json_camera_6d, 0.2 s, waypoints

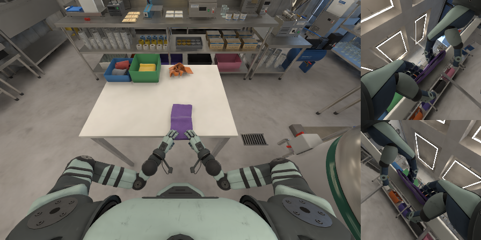R 43 105 675, -37 -17 91, -32 -90 -30, 55, tips 12 5 104, 18 73 105, 3 74 105, -11 74 102. L -31 105 672, 38 -17 91, -32 90 30, 56, tips 13 -5 105, 17 -73 106, 3 -73 105, -11 -74 102. Base. Head 0 56. Camera 1410, 0 -56 -83
{"right": {"position": [0.043, 0.105, 0.675], "rotation": [-0.873, 0.400, -0.279, -0.318, -0.901, -0.297], "gripper": 0.055, "thumb": [0.012, 0.005, 0.104], "index": [0.018, 0.073, 0.105], "middle": [0.003, 0.074, 0.105], "ring": [-0.011, 0.074, 0.102]}, "left": {"position": [-0.031, 0.105, 0.672], "rotation": [0.869, 0.405, -0.285, -0.322, 0.899, 0.298], "gripper": 0.056, "thumb": [0.013, -0.005, 0.105], "index": [0.017, -0.073, 0.106], "middle": [0.003, -0.073, 0.105], "ring": [-0.011, -0.074, 0.102]}, "base": [0.000, 0.000, 0.000], "head": [0.000, 0.976]}

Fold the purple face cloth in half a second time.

{"right": {"position": [0.043, 0.101, 0.679], "rotation": [-0.866, 0.413, -0.282, -0.330, -0.896, -0.297], "gripper": 0.055, "thumb": [0.012, 0.006, 0.104], "index": [0.018, 0.073, 0.105], "middle": [0.003, 0.074, 0.105], "ring": [-0.011, 0.073, 0.102]}, "left": {"position": [-0.030, 0.101, 0.677], "rotation": [0.868, 0.406, -0.284, -0.323, 0.899, 0.297], "gripper": 0.056, "thumb": [0.013, -0.005, 0.105], "index": [0.018, -0.074, 0.106], "middle": [0.003, -0.074, 0.105], "ring": [-0.011, -0.074, 0.102]}, "base": [0.000, 0.000, 0.000], "head": [0.000, 0.968]}
